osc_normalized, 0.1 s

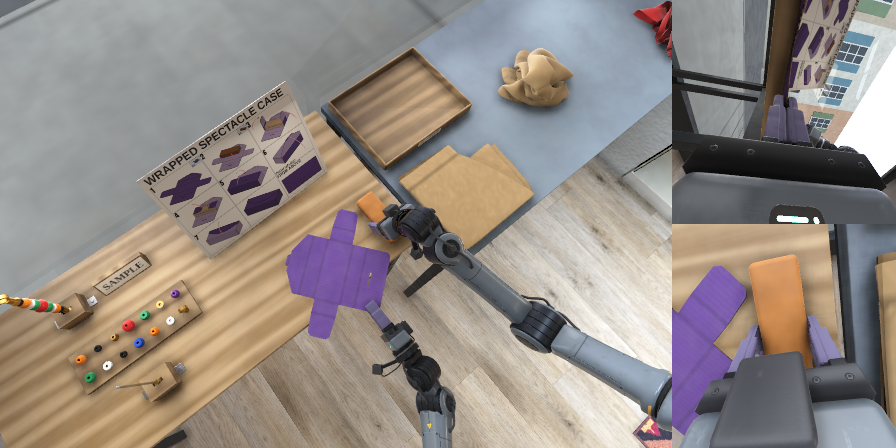R 748 -355 839, 45 -14 -88, -31 -95 0, 61. L 646 -134 820, 95 -32 0, 0 0 100, 5. Base. Camera 657 20 1872, 18 -27 -95, -83 -55 0

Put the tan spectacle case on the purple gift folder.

[0.000, 0.000, 0.069, 0.000, 0.001, 0.008, -0.10, 0.001, 0.004, 0.000, -0.001, 0.000, -0.006, 1.00, 0.000, 0.000, 0.000]
